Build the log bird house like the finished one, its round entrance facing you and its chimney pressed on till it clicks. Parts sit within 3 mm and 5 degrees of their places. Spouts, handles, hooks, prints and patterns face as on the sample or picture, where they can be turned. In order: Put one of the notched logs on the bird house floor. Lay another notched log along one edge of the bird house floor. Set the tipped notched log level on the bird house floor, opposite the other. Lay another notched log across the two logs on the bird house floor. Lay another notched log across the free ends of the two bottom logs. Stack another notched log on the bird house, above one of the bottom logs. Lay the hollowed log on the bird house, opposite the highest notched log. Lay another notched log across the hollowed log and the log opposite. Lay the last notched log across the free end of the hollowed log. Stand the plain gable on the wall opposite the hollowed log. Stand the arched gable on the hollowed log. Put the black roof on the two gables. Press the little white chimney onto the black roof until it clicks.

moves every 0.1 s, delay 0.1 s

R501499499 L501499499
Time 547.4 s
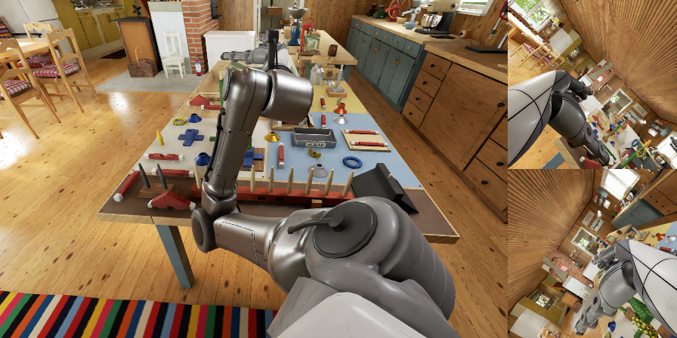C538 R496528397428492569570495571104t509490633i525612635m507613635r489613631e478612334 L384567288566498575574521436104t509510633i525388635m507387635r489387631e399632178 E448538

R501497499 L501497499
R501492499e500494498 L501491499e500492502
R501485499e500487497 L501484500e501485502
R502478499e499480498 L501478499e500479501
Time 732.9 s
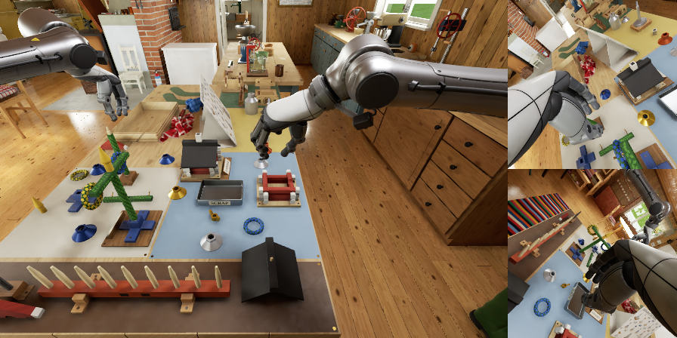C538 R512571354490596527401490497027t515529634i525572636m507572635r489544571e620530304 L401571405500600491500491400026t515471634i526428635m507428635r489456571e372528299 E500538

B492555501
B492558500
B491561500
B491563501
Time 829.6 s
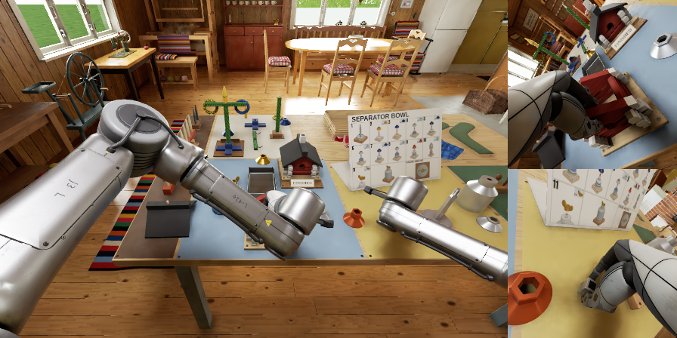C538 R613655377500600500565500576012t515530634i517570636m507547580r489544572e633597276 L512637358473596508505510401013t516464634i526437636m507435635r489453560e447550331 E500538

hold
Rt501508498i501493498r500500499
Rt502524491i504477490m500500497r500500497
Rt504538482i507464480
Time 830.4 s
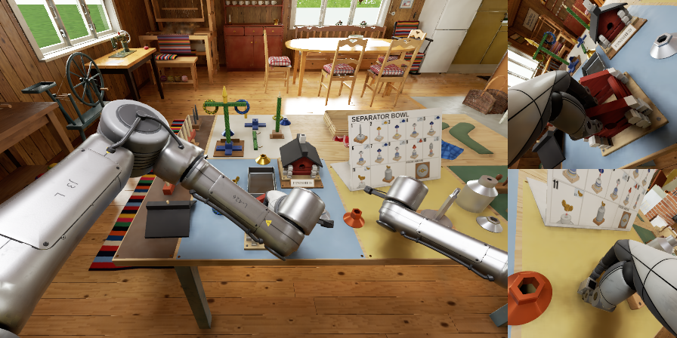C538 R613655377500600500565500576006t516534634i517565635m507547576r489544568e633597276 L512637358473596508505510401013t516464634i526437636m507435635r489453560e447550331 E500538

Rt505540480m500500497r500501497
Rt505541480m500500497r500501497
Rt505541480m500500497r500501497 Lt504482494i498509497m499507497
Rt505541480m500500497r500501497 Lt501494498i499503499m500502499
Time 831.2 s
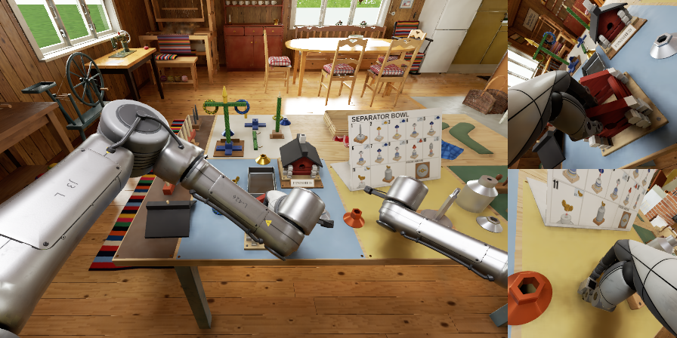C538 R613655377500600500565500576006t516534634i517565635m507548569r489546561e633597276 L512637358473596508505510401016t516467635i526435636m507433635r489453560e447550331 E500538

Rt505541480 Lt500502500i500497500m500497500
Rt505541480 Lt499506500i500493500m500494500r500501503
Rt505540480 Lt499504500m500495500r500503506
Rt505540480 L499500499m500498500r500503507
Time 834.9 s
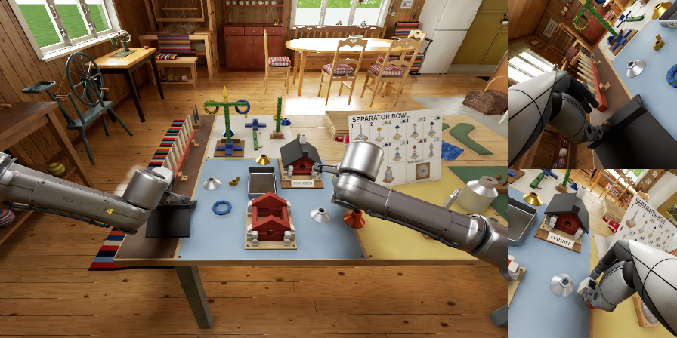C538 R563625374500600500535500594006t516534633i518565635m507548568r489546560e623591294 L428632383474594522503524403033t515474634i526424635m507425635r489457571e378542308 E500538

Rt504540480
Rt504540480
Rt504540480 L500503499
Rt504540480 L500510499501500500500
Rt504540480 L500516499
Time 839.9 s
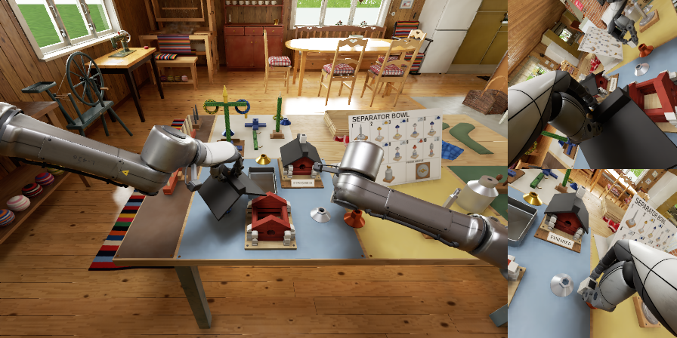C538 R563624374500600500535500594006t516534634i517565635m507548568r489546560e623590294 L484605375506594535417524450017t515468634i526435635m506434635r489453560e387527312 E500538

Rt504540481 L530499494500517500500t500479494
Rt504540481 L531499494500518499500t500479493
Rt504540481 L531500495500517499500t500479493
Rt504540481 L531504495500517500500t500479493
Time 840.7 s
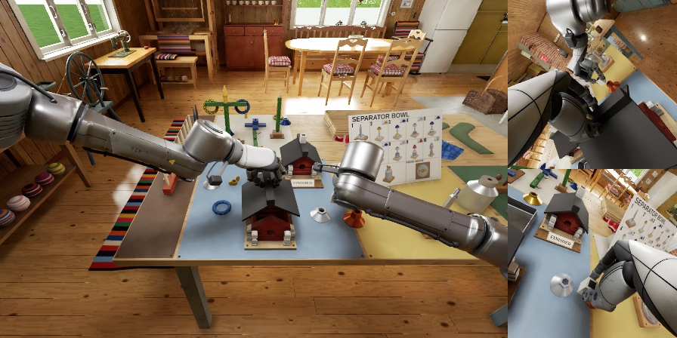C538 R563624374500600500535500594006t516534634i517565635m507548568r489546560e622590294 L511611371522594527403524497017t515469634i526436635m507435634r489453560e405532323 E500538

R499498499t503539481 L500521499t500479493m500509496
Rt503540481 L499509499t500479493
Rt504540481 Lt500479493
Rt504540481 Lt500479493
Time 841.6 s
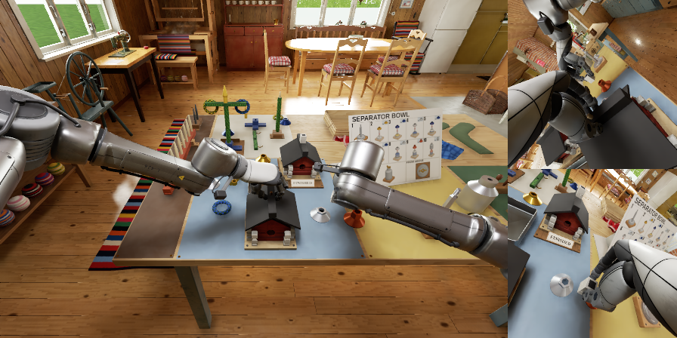C538 R563624374500600500535500594006t516534634i518565635m507548568r489546560e623590294 L513622370524594526403524500017t515469634i526436635m508435634r489453560e407542325 E500538

Rt504540481 Lt500479493
Rt504540481 L499499499t500479493
Rt504539481 Lt500479493
Rt504539481 Lt500478493
Rt504539481 L499500499500500501500t500478493
Rt504540481 L500501499500499502500t500479493
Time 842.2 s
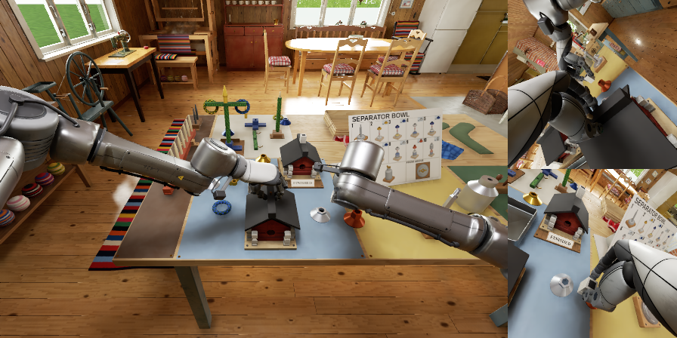C538 R563624374500600500535500594006t516534634i518565635m507548568r489546560e623590294 L513622370523594526403524500017t515469634i526436635m508435634r489453560e406542325 E500538

Rt504540481 L500502499499499503500t500479493
Rt504539481 L500502498499500504500t500479493
Rt504539481 L500504499t500478493i498509497
Rt504539481 L501505499500499502500t500478493
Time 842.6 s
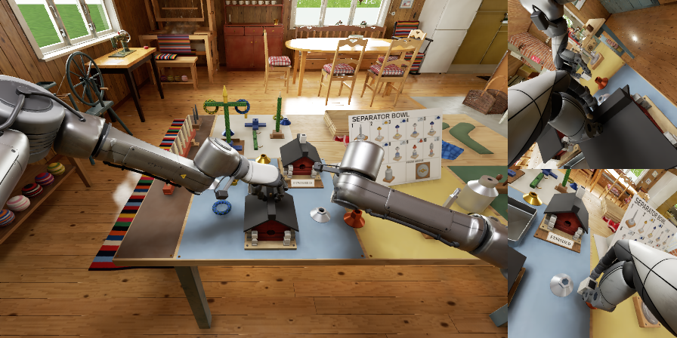C538 R563624374500600500535500594006t516534634i518565635m507548568r489546560e623590294 L513623370519595525402520499017t515469634i526436635m508435634r489453560e410539326 E500538

Rt504540481 L500507498t500479493
Rt504540481 L499506498t499479493
Rt504539481 L499505499t499479493i499510497
Rt504539481 L499501499t499479493
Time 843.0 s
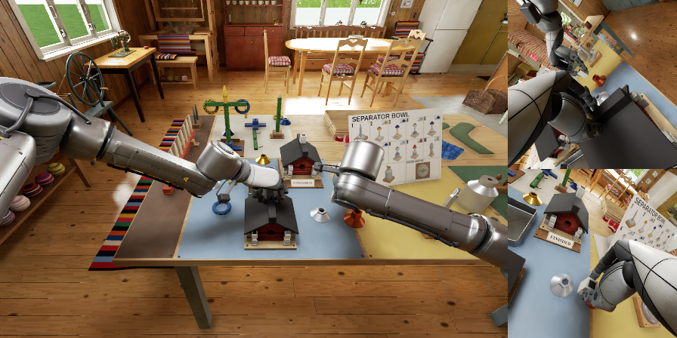C538 R563624374500600500535500594006t516534634i518565635m507548568r489546560e623590294 L513627370517595525402518498017t515469634i525436635m508435634r489453560e411540326 E500538

Rt504539481 Lt499478493
Rt504539481 Lt499478493i498509497
Rt504539481 Lt499478493
Rt504539481 L499499499t500489497i499505498m499505498
Rt504539481 Lt500501500i501500500m500501500
Rt504539481 Lm500499500
Rt504539481 Li500499500
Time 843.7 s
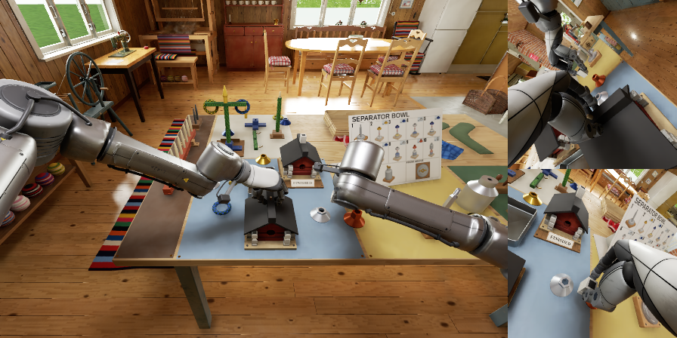C538 R563624374500600500535500594006t516534634i518565635m507548568r489546560e623590294 L513627370517595525402518498020t515471634i526435636m507434635r489453560e411540326 E500538

Rt504539481 Lt500500499m500499500
Rt504539481 Lt500501500i499499500m500499500
Rt504539481 Lt499504500i500495500m500495500
Rt504539481 Lt499504500i500491500m500494500r500502505
Rt504539481 Lt500502500i500493500r500501505
Rt504539481 Lt500499500r500501506
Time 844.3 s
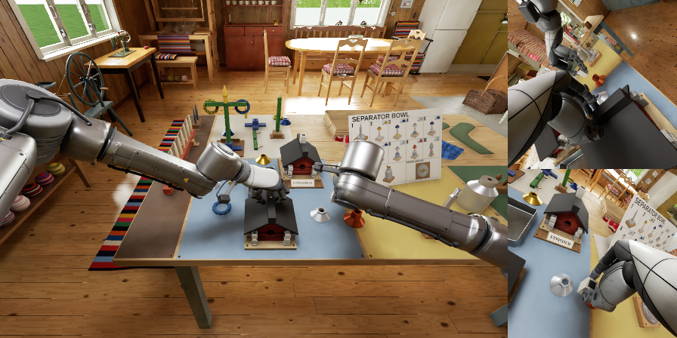C538 R563624374500600500535500594006t516534634i518565635m507548568r489546560e623590294 L513627370517595525402518498030t514474634i526428636m508428635r489454563e411540326 E500538

R498494499t504539481 L499494499m499499500r500501505
R496485499t504539481 L499484499r500501505
R487477498500498500500t504539481 L495474497500497500500r500502504
R473474496500494500500t504539481 L487467494500493499500
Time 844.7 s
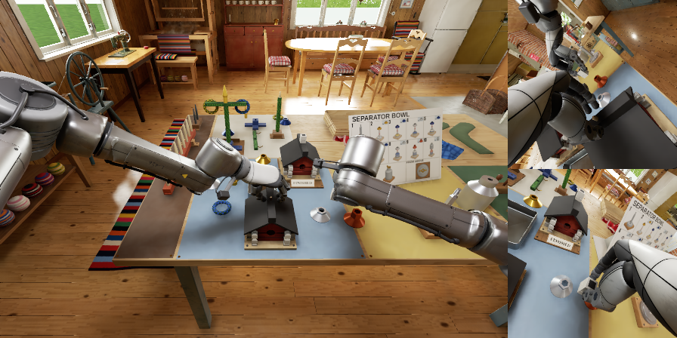C538 R562620374500600500535500594006t516534634i518565635m507548568r489546560e622589295 L513623370517595525402518498031t515473634i526426636m507426635r489455570e411538326 E500538

R461477496500492499500t504539481 L480471493500488499500
R455481496500491499500t504539481e475494524 L474484492500485499500
R452486496500491500500t504539481e474495523 L472495492500484499500e476498489
R451490496500491500500t504539481 L472498491500484499500e478500489
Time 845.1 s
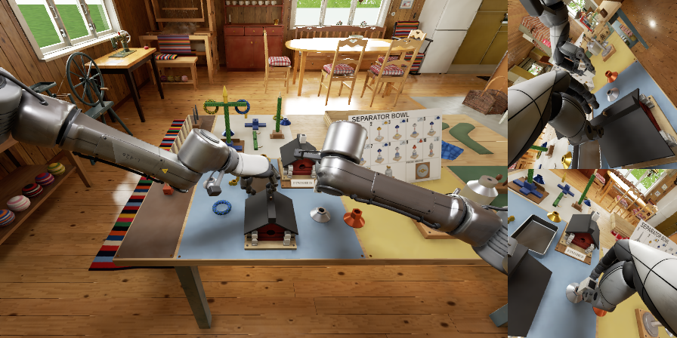C538 R545611373500600500523500597006t516534634i518565635m507548568r489546560e615587304 L503613368513595528404520479031t515473634i526426636m507426635r489457571e402529321 E500538

R452493496500490500500t504539481 L473499491500484499500
R451494496500490501500t504539481 L473499491500483499500
R453498496500491501500t504539481 L473500491500483499500
R459505496500491500500t504539481 L474501491500484499500
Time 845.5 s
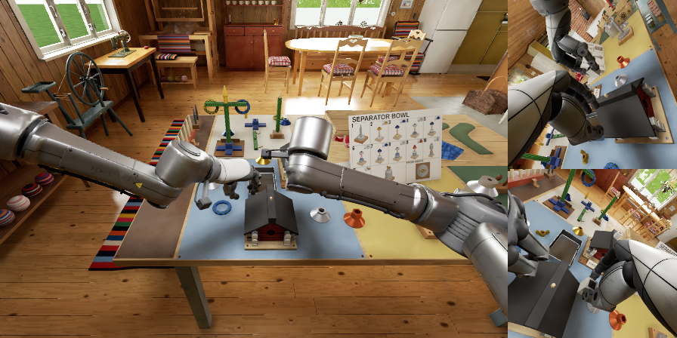C538 R524609372500600499509500600006t516534634i518565635m507548568r489546560e602586313 L491613364508595531413521455031t515473634i526426636m507426635r489457571e392530315 E500538

R470510497501493500500t504539481 L474504491500484499500
R486513498t504539481 L474508491500483500500e488508493
R496511498t504539481 L474515491500483500500e490512495
R501506499500500501500t504539481 L475522491501483500500e490521497
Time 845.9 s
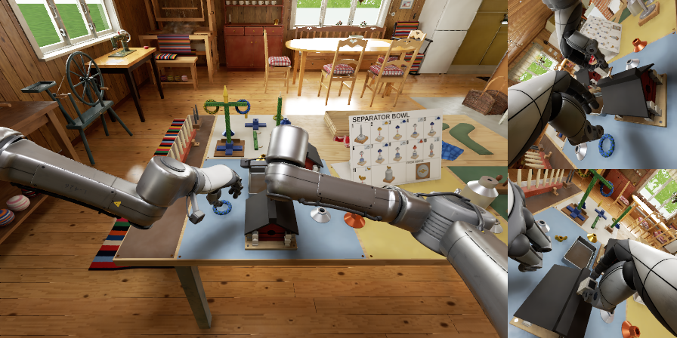C538 R513614371501600500501500600006t516534634i518565635m507548568r489546560e593588316 L479616361501595532428523435031t515473634i526426636m507426635r489457571e384533311 E500538

R501501499t504539481i508459475 L475527492501484500500e491526498
Rt504539481 L476529492500485500500e494527499
Rt504539481 L480525494500488500500e496523499
Rt504539481 L487517495501491500500e497517500
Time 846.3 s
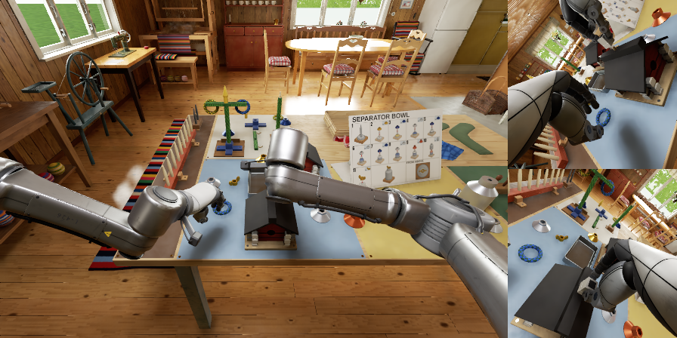C538 R513615371500600500501500600006t516534634i517565635m507548568r489546560e593590316 L468628358495595531445524420031t515473634i526426636m507426635r489457571e380543309 E500538

Rt504539481 L493510496501495500500e499511500
Rt504539481 L498503498500498500500e501503501
Rt504539481
Rt504539481
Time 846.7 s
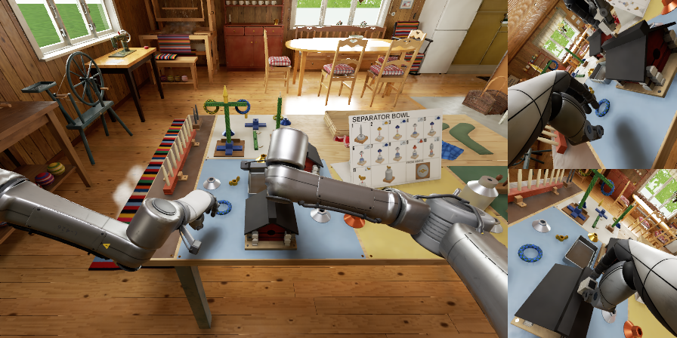C538 R513615371500600500501500600006t516534634i517565635m507548568r489546560e593590316 L465632357493595532451524416031t515473634i526426636m507426635r489457571e378548309 E500538

Rt504539481
Rt504539481
Rt504539481
Rt504539481 L502499499
Rt504539481
Rt504539481
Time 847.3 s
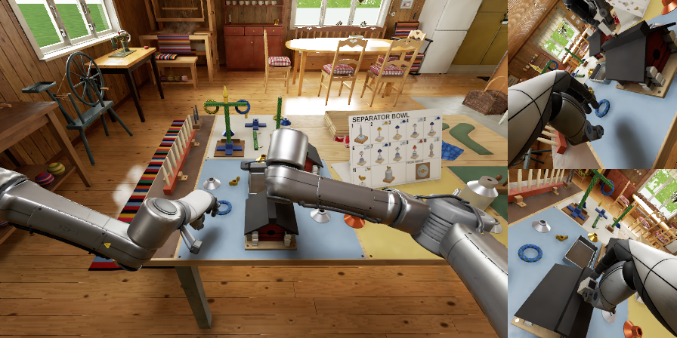C538 R513615371500600500501500600006t516534634i517565635m507548568r489546560e593590316 L465632357493595531451524416031t515473634i526426636m507426635r489457571e379548309 E500538

Rt504539481
Rt504539481
R501500499t504539481
R501504499500501500500t504539481
R502507499500502501500t504539481
R502507499t504539481
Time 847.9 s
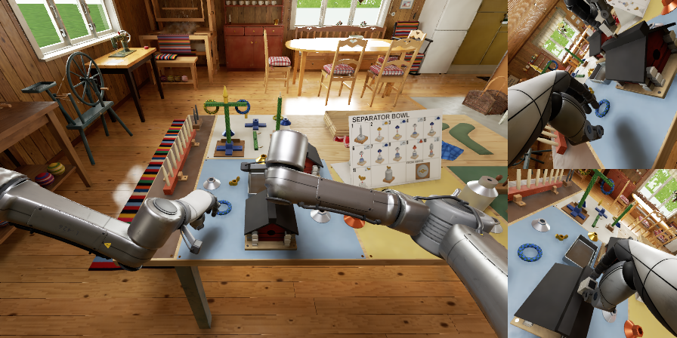C538 R513616371500600500502500600006t516534634i517565635m507548568r489546560e593590316 L465632357493595531451524416031t515473634i526426636m507426635r489457571e379548309 E500538

R501506499t504539481
R500506499t504539481e500500500
R500505499t504539481
R501503499t504539481
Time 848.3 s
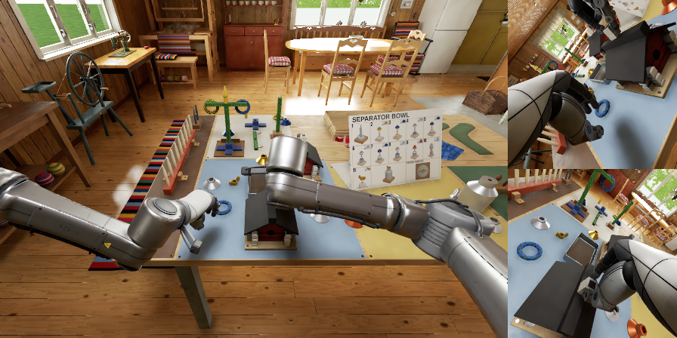C538 R513619371500600500503500600006t516534634i517565635m507548568r489546560e594591315 L465632357493595531451524416031t515473634i526426636m507426635r489457571e379548309 E500538

Rt504539481
Rt504539481
Rt504539481
Rt504539481
R501503499t504539481
R501506499t504539481
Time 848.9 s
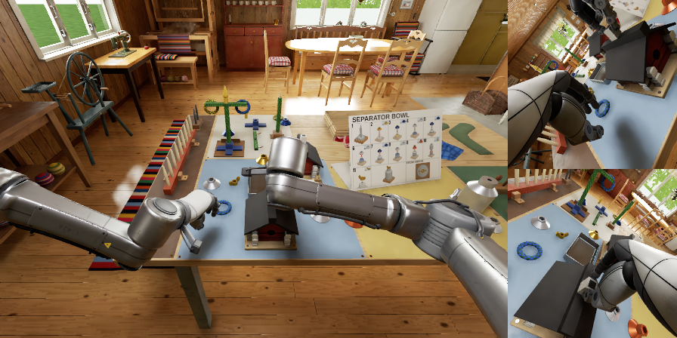C538 R513620371499600500503500600006t516534634i517565635m507548568r489546560e594592315 L465632357493595531451524416031t515473634i526426636m507426635r489457571e379548309 E500538

R501508498t504539481
R501511499t504539481
R500512499t504539482
R501513499t505541479i508461478
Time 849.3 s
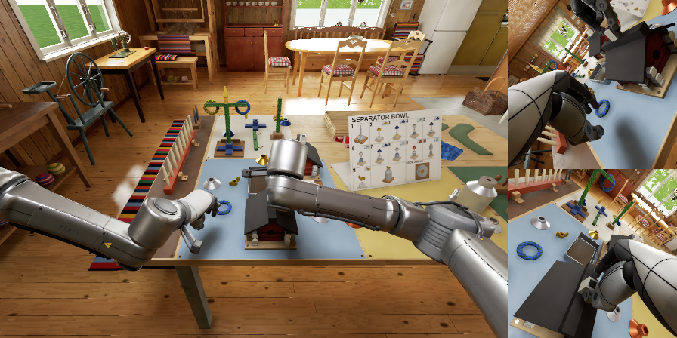C538 R513620372499600501503499600006t516534633i517565634m507548568r489546560e594592315 L465632358493595532451524416031t515473634i526426636m507426635r489457571e379548310 E500538

R501513499t505541480
R501513499t505541480i508461479
Rt505541480
R501512499t505541480
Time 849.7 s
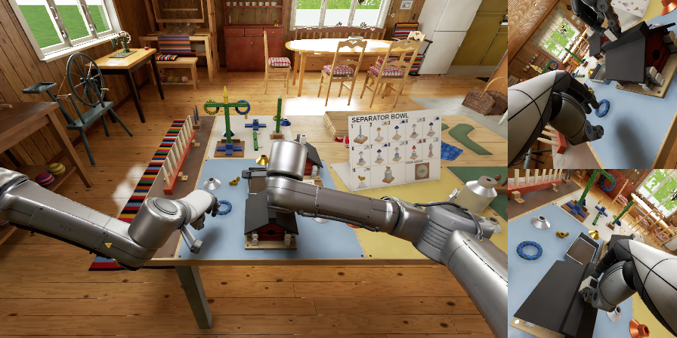C538 R513621372499600501503499600006t516534633i517565634m507548568r489546560e594593315 L465632358493595532451524416031t515473634i526426636m507426635r489457571e379548310 E500538

Rt505541480
Rt505541480
Rt505541480
R501508499t505541480
R501505499t505541480
Rt505541480
Rt504532487i506469486
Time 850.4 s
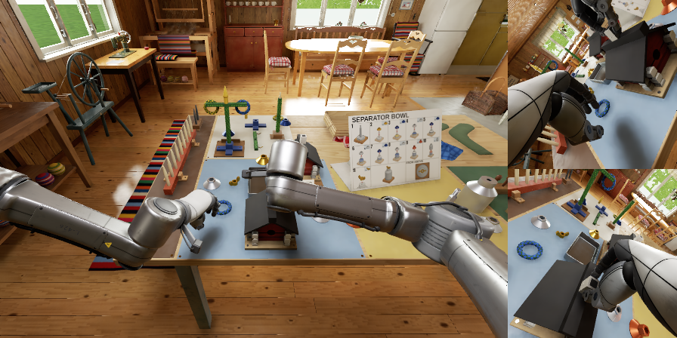C538 R513621372499600500503500600006t516534633i517565634m507548567r489546560e594593315 L465632358493595532451524416031t515473634i526426636m507426635r489457571e379548310 E500538

Rt501511497i502489497
Rt500499500i500501500
hold
hold
R500499498t500500499i500501500
